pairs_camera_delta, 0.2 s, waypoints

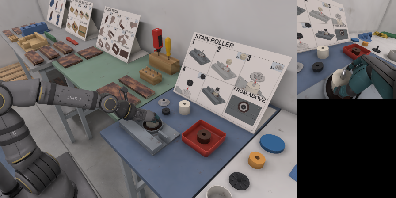R 16 82 853, 30 33 90, 91 18 -37, 29, tips 13 8 105, 12 62 105, 5 37 53. Base. Camera 630, -9 -79 -60

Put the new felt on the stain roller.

position x=+0 y=+1 z=+0 rotation rx=+0.0 ry=+0.0 rz=+0.1 grip=-15 thumb thumb_x=+0 thumb_y=+12 thumb_z=-1 index index_x=+1 index_y=-11 index_z=-2 middle middle_x=+0 middle_y=+0 middle_z=+0 | base forward=+0 left=+0 turn_left=+0.0
